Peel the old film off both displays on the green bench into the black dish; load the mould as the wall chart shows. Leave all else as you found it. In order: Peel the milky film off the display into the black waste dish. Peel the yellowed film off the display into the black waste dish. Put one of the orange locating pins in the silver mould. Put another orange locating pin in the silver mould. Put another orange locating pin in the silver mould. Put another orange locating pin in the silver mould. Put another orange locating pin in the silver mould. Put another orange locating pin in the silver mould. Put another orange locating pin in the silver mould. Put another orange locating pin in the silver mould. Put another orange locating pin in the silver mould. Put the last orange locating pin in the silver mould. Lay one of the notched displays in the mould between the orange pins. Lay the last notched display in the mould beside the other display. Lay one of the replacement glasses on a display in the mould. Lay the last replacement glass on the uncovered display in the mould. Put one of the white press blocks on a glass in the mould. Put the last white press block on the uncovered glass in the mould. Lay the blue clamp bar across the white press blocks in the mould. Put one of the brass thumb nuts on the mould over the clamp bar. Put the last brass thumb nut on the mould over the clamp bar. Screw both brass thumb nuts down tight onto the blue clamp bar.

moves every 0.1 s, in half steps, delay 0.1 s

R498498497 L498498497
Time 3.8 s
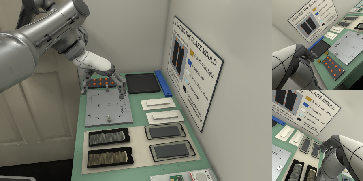C535 R474596384500600500600500497104t509490633i525612635m507613635r489613631e437536297 L424598484500600500400500503104t509510633i525388635m506387635r489387631e344614476

L501500490501500497500e495498503
L508504479500502496500e482494508
R497498499 L522514459499504491500e468492512
L537522436498506485500e474504495
L546530421498506480500e492526463
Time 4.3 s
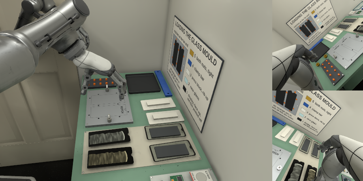C535 R474596384500600500600500497104t509490633i525612635m507613635r489613631e437536298 L429601477506600499400506505104t509510633i525388635m506387635r489387631e339613477

L551532414497506479500
L555534412496506477500
L557532415496508477500
L556532418497508479500
L557534420498508478500
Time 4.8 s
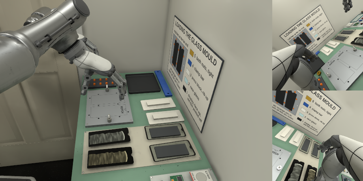C535 R474596384500600500600500497104t509490633i525612635m507613635r489613631e437536298 L444610455524597495404524511104t509510633i525388635m506387635r489387631e341623460

L559536419498508478500
L559534419497506479500e513528416
L559534419497506479500
L561534418497508479500e506514448
L561536418497508476500e505506474
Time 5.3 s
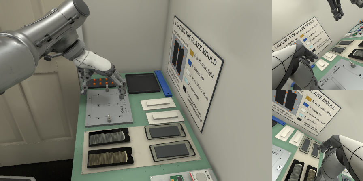C535 R474596384500600500600500497104t509490633i525612635m507613635r489613631e437536298 L461619433541591491411542516104t509510633i525388635m506387635r489387631e344629442

L559536419497506476500e508504486
L556536422497506479500e515502494
L556534422497508479500e523500491
L546528436497506483500e523498496
L532518456497504488500e519498496
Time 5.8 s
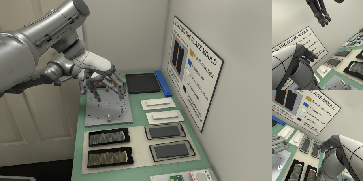C535 R474596384500600500600500497104t509490633i525612635m507613635r489613631e437536298 L476628413556582486421557520104t509510633i525388635m506387635r489387631e347629439

L516510476e513500495
hold
L499498498501500497500
hold
hold
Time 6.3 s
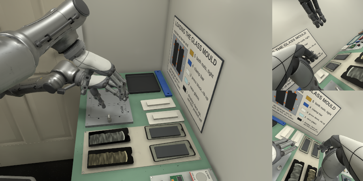C535 R474596384500600500600500497104t509490633i525612635m507613635r489613631e437536298 L479630410559580485423560520104t509510633i525388635m506387635r489387631e348629438

hold
L499498498
hold
L498496497
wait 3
B504498506
B513492521
B525484539
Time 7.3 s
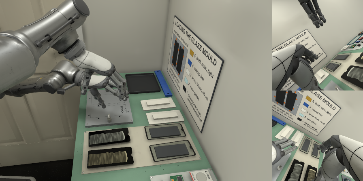C535 R474596385500600500600500499104t509490633i525612635m507613635r489613631e440536299 L479629412559580486423561519104t509510633i525388635m506387635r489387631e349629437

B532480550
B533480550
B527484541
B516490524
hold
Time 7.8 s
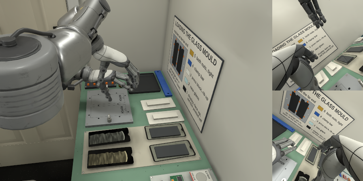C535 R486597400499600500599501515104t509490633i525612635m507613635r489613631e463536310 L486630427560580495420560507104t509510633i525388635m506387635r489387631e351629432

hold
hold
hold
hold
hold
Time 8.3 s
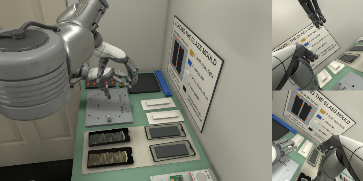C535 R484596401500600500599500515104t509490633i525612635m507613635r489613631e462536310 L484629428560580496421561506104t509510633i525388635m506387635r489387631e351629432

hold
hold
hold
hold
Li500499500
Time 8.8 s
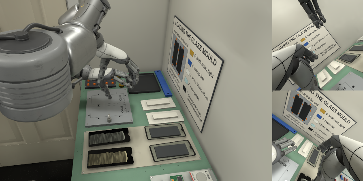C535 R484596401500600500599500515104t509490633i525612635m507613635r489613631e463536310 L484629428560580496421560506104t509510633i525388635m506387635r489387631e351629432

Lt502485504i501493497m500495500r500499500
Lt507453504i502476488m500485497r499490497
Lt514419491i503465478m499469492r497482493
Lt518408470i503465473m498461483r494467482
Lt514433466m498466479r494473483
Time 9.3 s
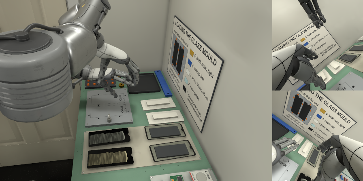C535 R484596401500600500599500515104t509490633i525612635m507613635r489613631e463536310 L484629428560580496420560506080t516464637i527366624m506369633r487376628e351629432

Lt508467476m499485489r496485489
Lt503489490i500500499m500495495r498495495
Lt500501500i496511510m500511508r500501501
Lt498514500i490541525m499550521r501525514
Lt495532493i490574524m500597501r505580511
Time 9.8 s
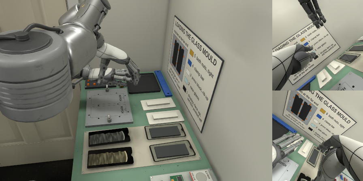C535 R484596401500600500599500515104t509490633i525612635m507613635r489613631e463536310 L484629428560580496420560506032t529401606i525359619m505346621r482352613e351629432

Lt494545481i496574511m502596459r507600471
Lt496539478i500555502m503556450r506571445
Lt497534474i503541498r503525457
Lt497532472i504535498
Lt497532472i504532497m500501497r500500494
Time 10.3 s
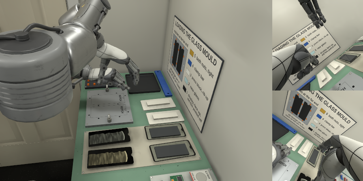C535 R484596401500600500599500515104t509490633i525612635m507613635r489613631e463536310 L484629428560580496420560506000t524422620i513411639m507452586r489457577e351629432

Ri500501500 Lt499526465i503520496m500501497r500499495
Rt502515504i501507497m500504500r500501500 Lt501512473i501508496
Rt507547504i502524487m500515497r499510497 Lt500506495i500504498m500500497
Rt514581491i503535478m499531492r497518493 Lt500502497i500504499
Rt518592470i503536473m498540483r494533482 Lt500501498i500503499
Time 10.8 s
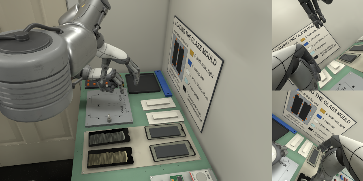C535 R484596401500600500599500515088t513520638i526625629m507624634r488620630e463536310 L484629428560580496420560506000t522453590i518441634m507453581r489456572e351629432

Rt514567466i502522480m498534479r494527483 Li500502499
Rt508533476m499514489r496515489 Lt500500499
Rt503511489i500501498m500505495r498505495 Lt500499499
Rt500499499i496486513m500490508r500499501
Rt498486501i490454530m499450522r501475514
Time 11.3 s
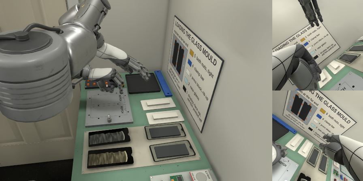C535 R484596401500600500599500515039t530602604i528653607m505661615r481650611e463536310 L484629428560580496420560506000t522453587i518444633m507453581r489456572e351629432

Rt495467494i490419529m500403502r505420511
Rt494453484i495420514m502404460r507401471
Rt495462482i500449501m503444449r506429445
Rt498482486i502472496r503475457
Rt500496494
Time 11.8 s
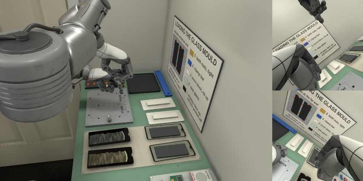C535 R484596401500600500599500515000t523552591i518560637m506548589r489544582e463536310 L484629428560580496420560506000t522453587i518444633m507453581r489456572e351629432

Rt500498499i500494498m500499494r500500494
Rt500499498r500501495
R494500497501500502500t500498498
R485506495501500506500m500500499e501500497
R477514493504502514500e500502493
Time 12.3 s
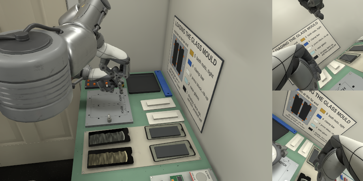C535 R484597401499600500599501515000t523548587i519552634m507547581r489544572e463536309 L484629428560580496420560506000t522453587i518444633m507453581r489456572e351630432

R466520490506504522500i500499500e501500490
R455524487507504528500e502498480
R444528484509506534500i500499500e502500480
R433524481511512542500e503496473
R425522479511516549500e503496473
